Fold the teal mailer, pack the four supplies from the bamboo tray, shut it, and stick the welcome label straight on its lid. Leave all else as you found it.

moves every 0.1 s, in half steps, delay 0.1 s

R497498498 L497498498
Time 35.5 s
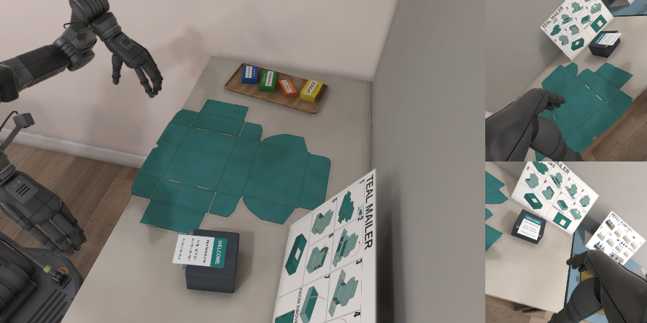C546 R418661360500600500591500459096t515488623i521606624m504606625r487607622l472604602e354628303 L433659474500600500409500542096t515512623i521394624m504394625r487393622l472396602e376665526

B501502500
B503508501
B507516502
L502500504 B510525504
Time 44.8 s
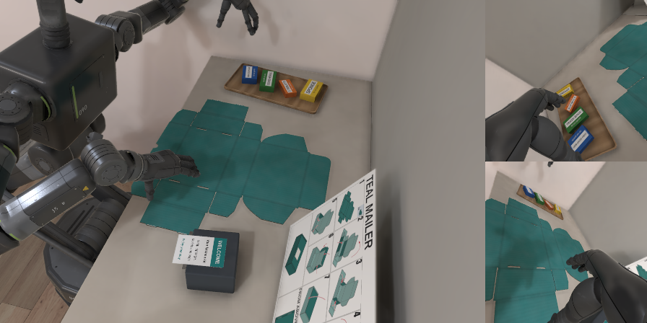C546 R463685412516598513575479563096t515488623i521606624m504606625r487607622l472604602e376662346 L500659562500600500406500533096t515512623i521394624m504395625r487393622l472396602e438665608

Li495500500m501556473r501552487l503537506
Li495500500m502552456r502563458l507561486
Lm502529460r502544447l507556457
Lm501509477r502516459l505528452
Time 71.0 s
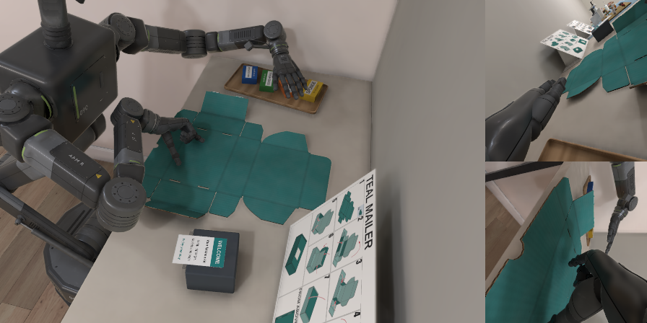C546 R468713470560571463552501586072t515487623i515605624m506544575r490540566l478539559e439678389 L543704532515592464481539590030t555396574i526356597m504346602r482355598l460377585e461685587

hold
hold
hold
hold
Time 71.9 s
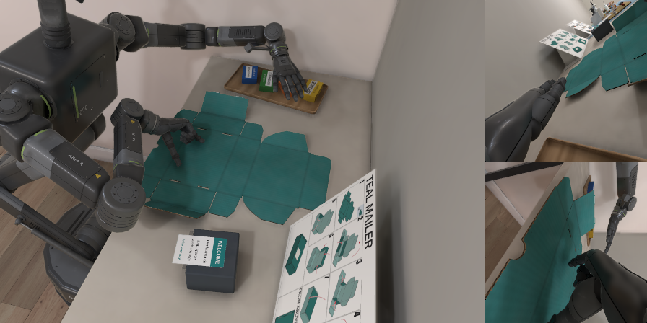C546 R468714470560571463552501586072t515487623i515605624m506544575r490540566l478539559e438679389 L543708531514592463480539590030t555396574i526356597m504346602r482355598l460377585e460685588

R497520498500502500500 L498588476499498506500
R497518498e500506504 L499580471498498508500
R498516499i502500500 L500562465499498506500
R499514497t504501501 L503544460499498506500
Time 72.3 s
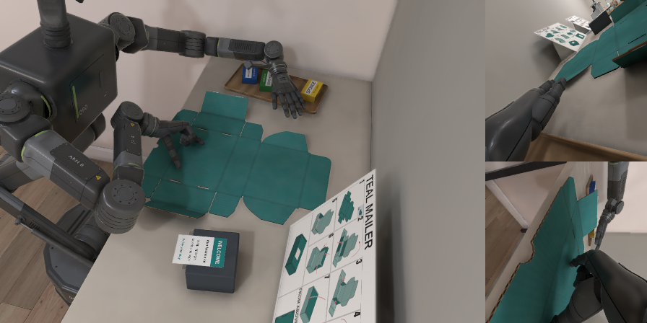C546 R468716470561571463552500585073t511487622i512606623m506544575r490540566l478539559e438680389 L543725526511592462478539589030t555396574i526356597m504346602r482355598l460377585e461691583

Rt506501501i505500501 L507524453
Rt507502501i506500501 L507514446499502502500
R500512496t508502501i507500501 L511502439500504496500
Rt509502501i508500501 L512496430502508492500
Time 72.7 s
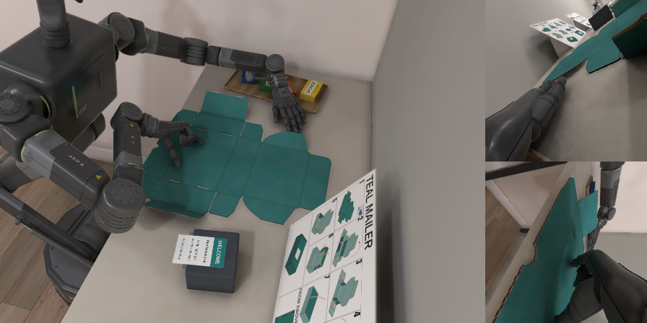C546 R468716470561570463552500585073t510486622i511605623m506544575r490540566l478539559e438681389 L544730518509592461477540589030t555396574i525357597m504346602r482355598l460377585e463694577

Rt510503502i509500501 L511492416503512490500i503500500
Rt510505502i510500501 L510488410504518489500i504500500
Rt510507503i510500501 L507482418504524486500i505500500
Rt510509504i511500501 L507474430500530484500
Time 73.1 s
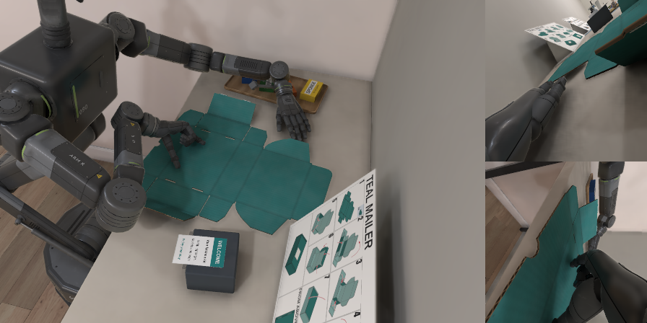C546 R468716470560570462553500585078t513482621i512606623m506544575r490540566l478539559e439681390 L547728504512591460485542590030t555396574i520356596m503346602r482355598l460377585e469695568

Rt509511504 L508468451500534481500i508501501m502500500
Rt509513504i511500501 L508462467501536475500i509502502
Rt508513505i511499501 L507458481501536471500i510502503
Rt508514505i511498501 L505454487501534468500i509502503m504500500
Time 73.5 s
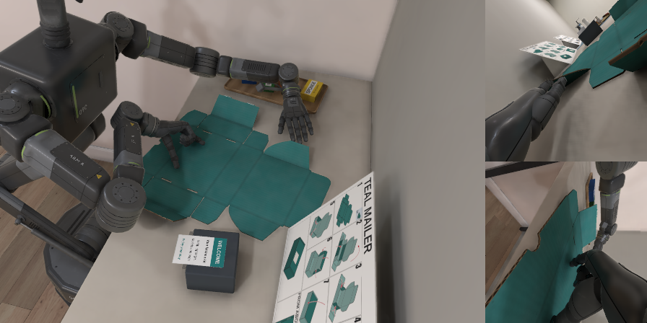C546 R468716470560570462554500584078t515483621i514606623m506544575r490540566l478539559e439681390 L550721496515587454508546589030t555396574i523355594m502347602r482355598l460377585e475692559

Rt510514505i511496502 L506446494499532467500i504501502m505499498
Rt508515505i511494503 L502440497498530468500i498501501e520466493
Rt508516505i511492503 L497436498500530469500i497500500m500500499
Rt507517505i510491503 L489436498501530471500m498500501
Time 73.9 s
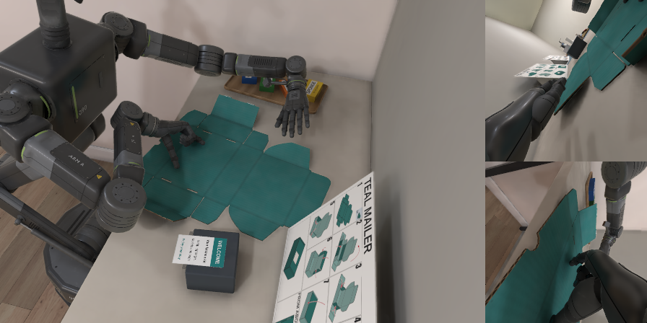C546 R468716470560570462554500584077t516483621i515607623m506544575r490540566l478539559e439681390 L551711494523582448536542583030t555396574i529357598m506346601r482355598l460377585e479686557

Rt507518506i510490504 L479434497500530472500
Rt507519505i510488504 L468434499499530474500i499500500
R497518498498496503500t508518505i510487504 L455434501498530476500m500500499
Rt508518505i510486504 L444438504499530478500m500501500
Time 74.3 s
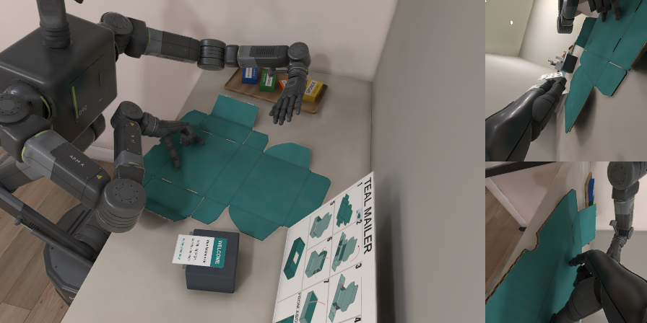C546 R468715470561570462554499584073t515487622i515605624m506544575r490540566l478539559e439681390 L546698494528578443559533574030t555396574i527357597m504346602r482355598l460377585e479682560

L432450504497530482500
Ri509486504 L424460506498526485500m500501500
L419474507497524489500m500501500e472512546
L417484511496520491500m500497496
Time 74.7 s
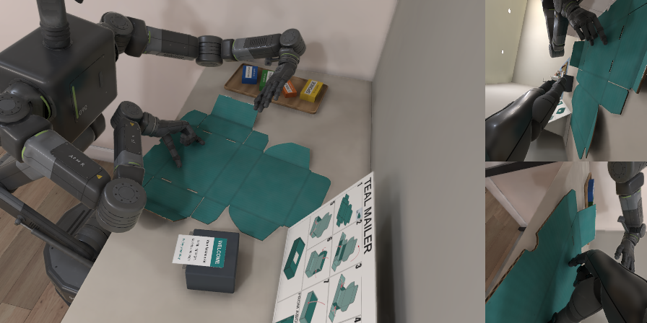C546 R468715470561570462554499584070t513490623i515604624m506544575r490540566l478539559e439681390 L533689495526573437575525561028t555396574i527357597m504351607r482355598l460377585e476684567

Rt510514503 L416500512497518493500m500495494
Rt511513503 L416512512496516495500
L418524512498514496500
Rt512512503 L424532510498510499500m500501500
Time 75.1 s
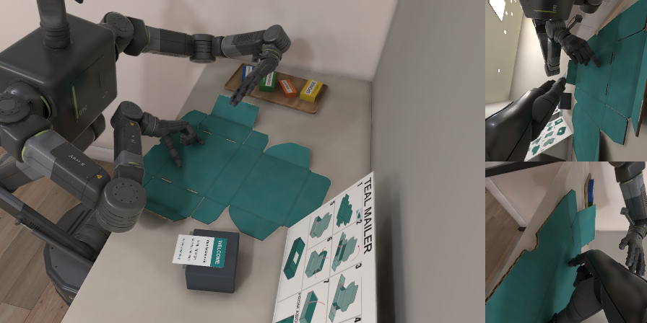C546 R468715470561570462553499584069t513490623i515604624m506544575r490540566l478539559e439681390 L517690498522571433583523551028t555396574i527357597m504349606r482355598l460377585e468688577

L438532510498508499500m500501500
L452530506500506500500m500497496e467508532
Rt512511503 L472520504500504500500
Rt513511503 L486510501m500494493
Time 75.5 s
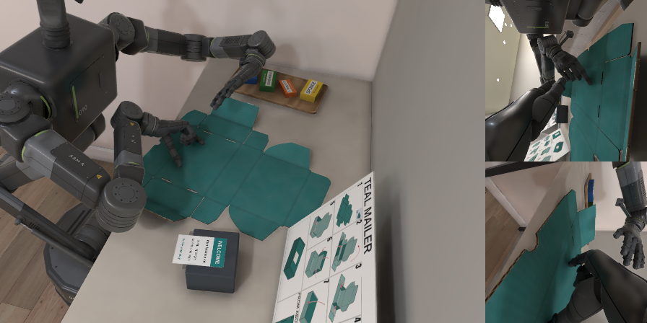C546 R468715470561570462553499585069t514490623i515604624m506544575r490540566l478539559e439681390 L505696499520570431586522547027t555396574i527357597m504352608r482355598l460377585e461690583

L496502500
Rt513510503
hold
Lm500501500
Rt514509502
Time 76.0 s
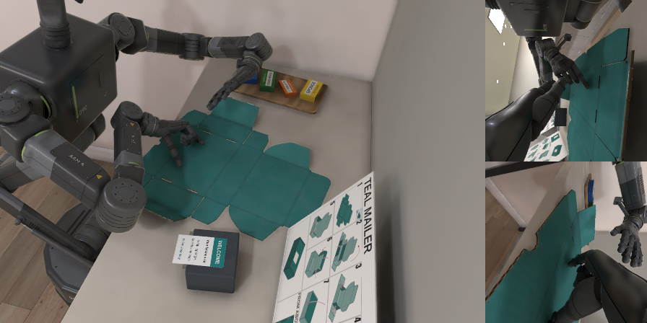C546 R469715470561570463553499585069t514490623i515604624m506544575r490540566l478539559e439680390 L504697500519570431586522546028t555396574i527357597m504349606r482355598l460377585e460691584

Lm500497496
Rt514508502
Lm500494493
Rt514508502
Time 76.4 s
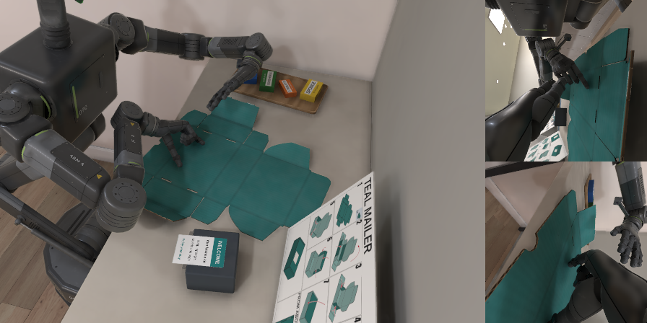C546 R469715470561570463553499585070t514489623i516603624m506544575r490540566l478539559e439680390 L504697500519570431586522546028t555396574i527357597m504350607r482355598l460377585e460691583

hold
Lm500501500
Rt514507502 L501500498m500497496
Ri508488503
hold
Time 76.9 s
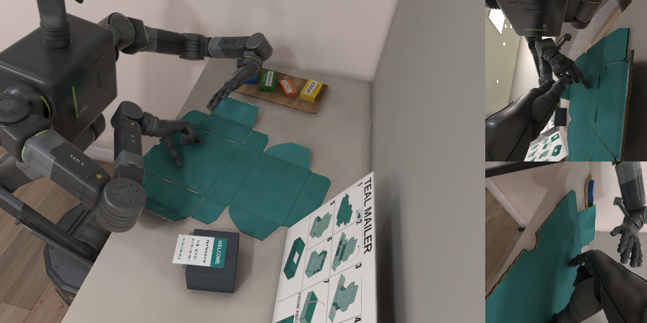C546 R469715470561570463553499585070t514489623i516603624m506544575r490540566l478539559e439680390 L505697500519570431586522546028t555396574i527357597m504351607r482355598l460377585e460691583

L499498497
hold
Lm500501500
Rt515506501 Lm500497496
L501498498
L508492498
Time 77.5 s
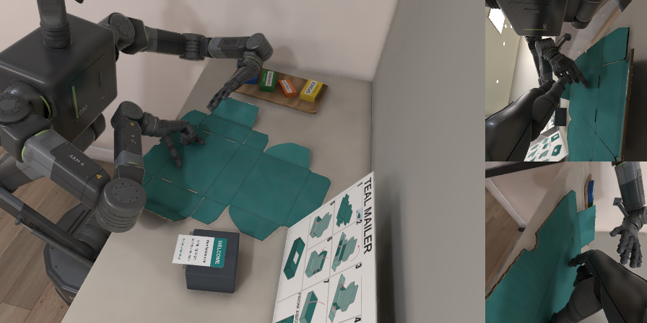C546 R469715470561570463553499585070t515489623i516603624m506544575r490540566l478539559e439680390 L505697500519570431586522546027t555396574i527357597m504351608r482355598l460377585e461691583

Rt514506502 L519484495500498500500
L538474490502496501500
Rt513506502 L559466487501492503500
Ri507488503 L580464483502488504500
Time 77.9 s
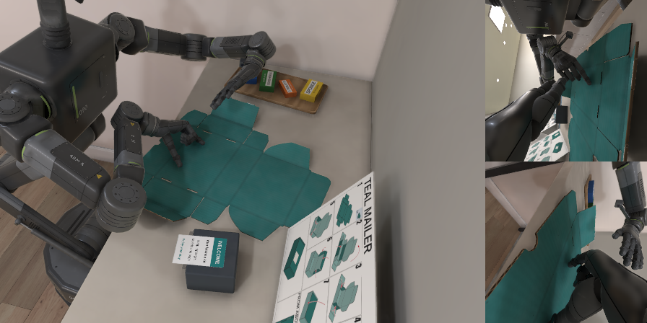C546 R469715470562570463552499585070t515489623i516603624m506544575r490540566l478539559e439680389 L510694499520570432585522548028t555396574i527357597m504350606r482355598l460377585e466689579

L594470484501484505500
L603484485503480507500
L603500487505476510500
Rt514505501 L601520495505472515500e537472450
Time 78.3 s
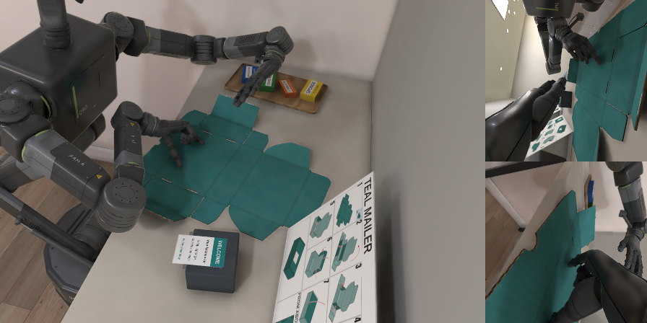C546 R469715470562570463552499585070t515489623i515603624m506544575r490540566l478539559e439680390 L528689496524572435578525557028t555396574i527357597m504350606r482355598l460377585e475685567

L593536504504470516500e529476459
L580546522503468518500
Rt514505501 L566546537503468518500
L548536559505468519500
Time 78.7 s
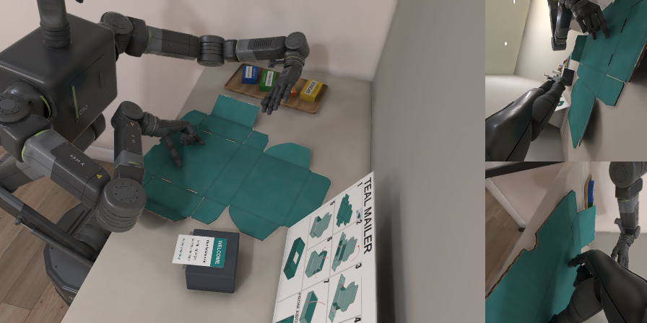C546 R469715470561570463552499585070t515488623i516603624m506544575r490540566l478539559e439680390 L546696498526577442562533571028t555396574i527357597m504350606r482355598l460377585e480681560

L532522575508468519500
R494516494 L514504593511468516500
R494510494 L502492602512470514500
R494496494500502507500 L487480604512472514500
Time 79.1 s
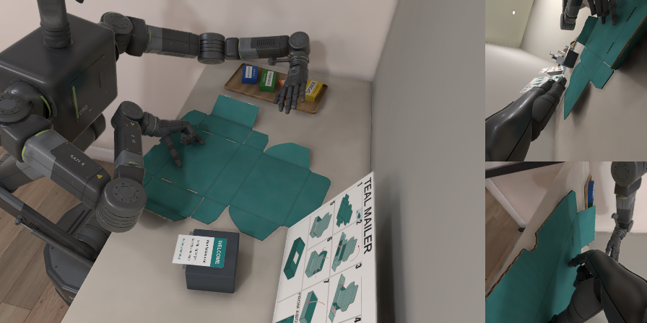C546 R469715470561570463552499585070t515488623i516603624m506544575r490540566l478539559e439680389 L552701514528583452542535584028t555396574i527357597m504350606r482355598l460377585e477680568

R491480495502504508500t512505501 L472478597510472515500e457488579
R491462495506510513500 L453476586507474516500e442490589
R496448495511514513500t505501500 L436476576505474515500
R498442496515520518500t493497499i496509498 L420476564503476514500
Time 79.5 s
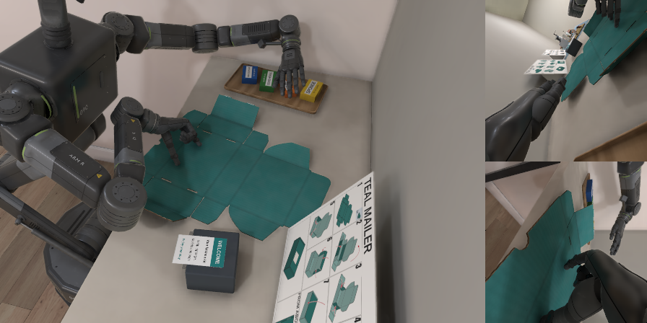C546 R468710470555574463556500583060t527493624i522591627m506544575r490540566l478539559e440678390 L546697532527588462522533592028t555396574i527357597m504350606r482355598l460377585e466678585

R496446495518522520500t489495499i494513497 L413476553502478513500
R496452495521524524500t489496499i493513497 L417480541501482510500
R497456493521524524500e508488507 L433484530500486507500
R499460495518524520500e511474504 L454488519500492507500
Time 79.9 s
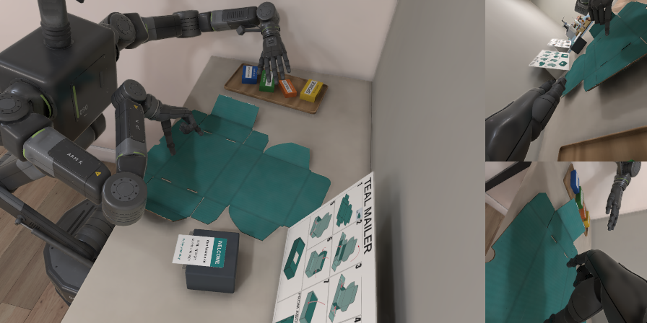C546 R467701469539586466567499574071t517488623i516605624m506544575r490540566l478539559e441676391 L531693543525591467506532594028t555396574i527357597m504350606r482355598l460377585e449671601

R499466495516520516500e510462499 L475492511500496504500
R498476496512514512500e508462495 L488496504
R498484496508510510500e505470496
hold
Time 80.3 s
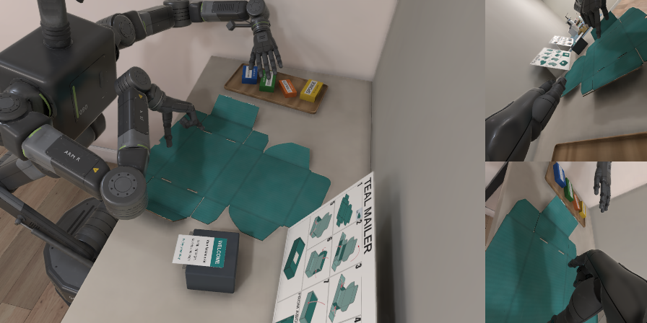C546 R466696469526592471576500565071t515488623i515604624m506544575r490540566l478539559e442669390 L526692545524592468503532595028t555396574i527357597m504350606r482355598l460377585e446668604

hold
hold
hold
hold
hold
R498498499
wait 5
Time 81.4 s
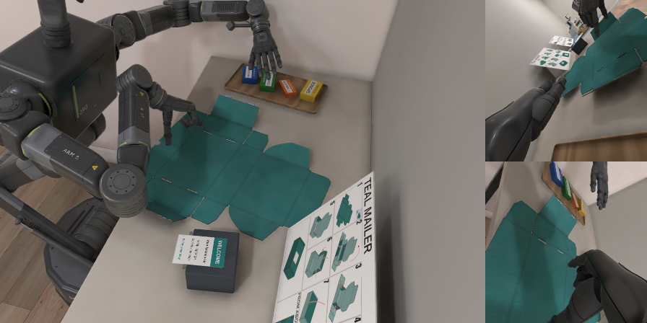C546 R466695469524593471577500564071t515488623i515604624m506544575r490540566l478539559e442668390 L526692545524592468503533595028t555396574i527357597m504350606r482355598l460377585e446668604

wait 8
Lm500501500
Lm500497496
Lm500496495
hold
hold
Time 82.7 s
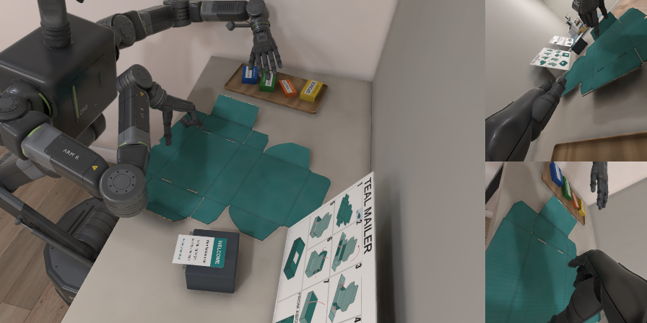C546 R466695469524593471577500564071t515488623i515604624m506544575r490540566l478539559e442668390 L526692545524592468503533595028t555396574i527357597m504350606r482355598l460377585e446668604

hold
hold
Lm500501500
Lm500497496
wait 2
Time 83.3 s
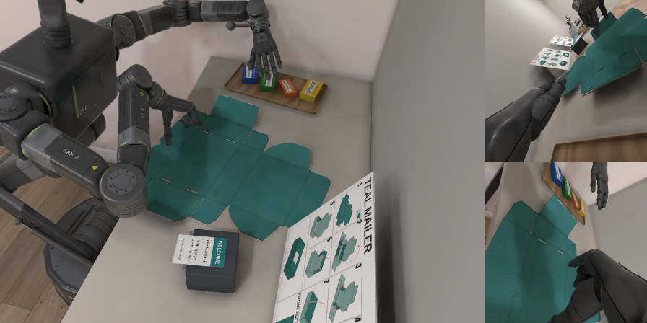C546 R466695469524593471577500564071t515488623i515604624m506544575r490540566l478539559e442668390 L526692545524592468503533595028t555396574i527357597m504351607r482355598l460377585e446668604

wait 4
Lm500501500
Lm500497496
Lm500496495
hold
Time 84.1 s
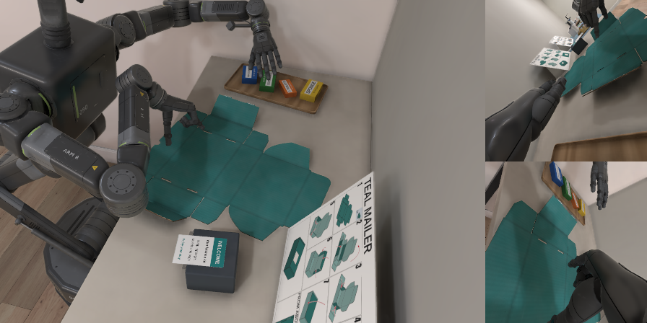C546 R466695469524593471577500564071t515488623i515604624m506544575r490540566l478539559e442668390 L526692545524592468503533595027t555396574i527357597m504351608r482355598l460377585e446668604

hold
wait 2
Lm500501500
Lm500497496
hold
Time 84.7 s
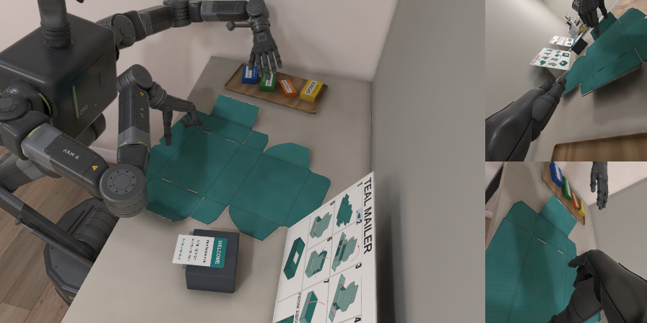C546 R466695469524593471577500564071t515488623i515604624m506544575r490540566l478539559e442668390 L526692545524592468503533595027t555396574i527357597m504351608r482355598l460377585e446668604

hold
hold
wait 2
Lm500501500
Lm500497496
